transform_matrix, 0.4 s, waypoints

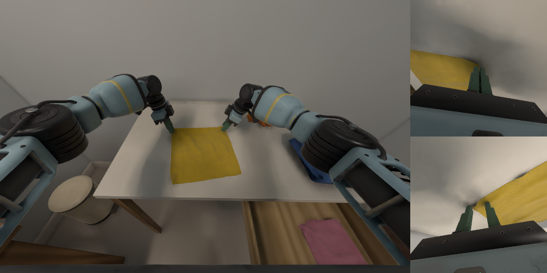R 709 -96 840, 12 39 -91, -96 27 -1, 29. L 662 154 860, -11 -26 -96, 99 -1 -11, 2. Base. Head 0 46. Camera 202 0 1292, 70 0 -72, 0 -100 0
right matrix: -0.237 -0.964 0.122 0.709 -0.880 0.266 0.394 -0.096 -0.412 -0.013 -0.911 0.840; gripper: 0.029
left matrix: -0.015 0.994 -0.112 0.662 0.966 -0.015 -0.257 0.154 -0.257 -0.112 -0.960 0.860; gripper: 0.002
base: 0.000 0.000 0.000
head: 0.000 0.801

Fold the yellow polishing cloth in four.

right matrix: -0.237 -0.964 0.122 0.710 -0.883 0.266 0.386 -0.095 -0.405 -0.016 -0.914 0.835
left matrix: -0.015 0.993 -0.113 0.662 0.966 -0.015 -0.257 0.154 -0.257 -0.113 -0.960 0.860; gripper: 0.000
head: -0.013 0.809
